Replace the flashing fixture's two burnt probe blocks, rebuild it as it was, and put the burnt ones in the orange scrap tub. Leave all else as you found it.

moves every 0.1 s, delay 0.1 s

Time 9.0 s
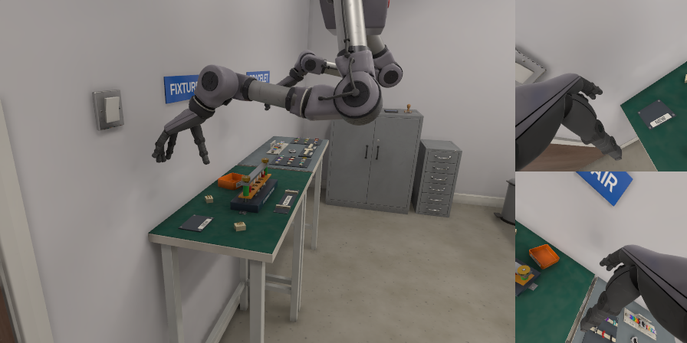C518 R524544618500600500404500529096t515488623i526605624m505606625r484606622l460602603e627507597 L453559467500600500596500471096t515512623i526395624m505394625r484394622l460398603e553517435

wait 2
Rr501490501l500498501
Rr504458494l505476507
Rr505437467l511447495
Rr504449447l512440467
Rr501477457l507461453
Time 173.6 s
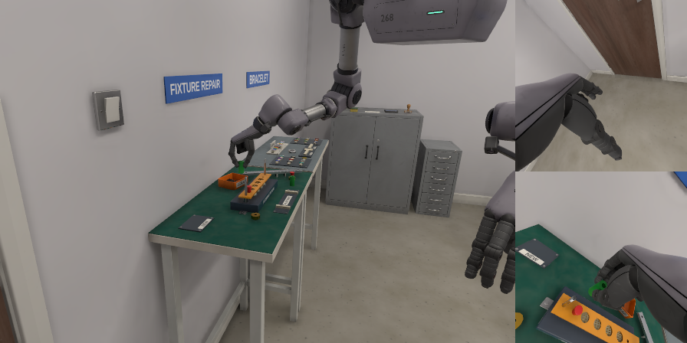C518 R487579527495600503405494529011t515533624i521558625m505560625r488542556l472540551e580524566 L587567362500600500579500562096t515512623i526395624m505394625r484394622l460398603e670526426

R509500484
R505504490
R502505495
R501503498
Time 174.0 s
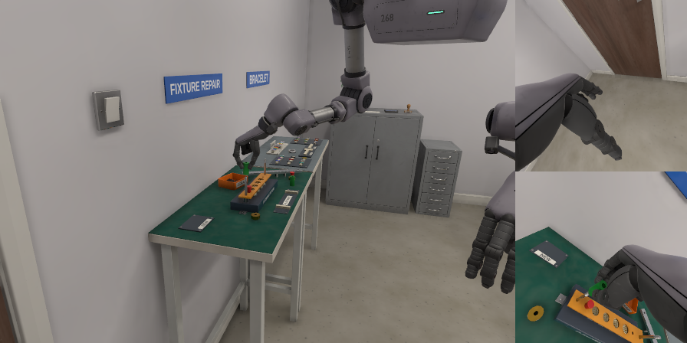C518 R491579520495600503405494529011t515533624i521558625m505560625r488542556l472540551e586527556 L587567362500600500579500562096t515512623i526395624m505394625r484394622l460398603e670526426

hold
hold
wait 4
R498503500
R497505500
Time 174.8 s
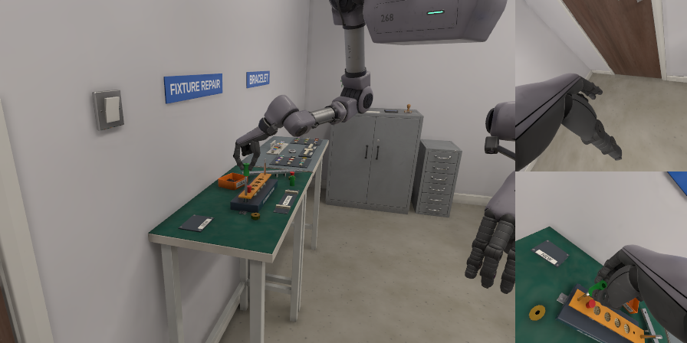C518 R491580520495600502405494529011t515533624i521558625m505560625r488542556l472540551e587527555 L587567362500600500579500562096t515512623i526395624m505394625r484394622l460398603e670526426

R498505500
R500505500
R501506500
R501506500
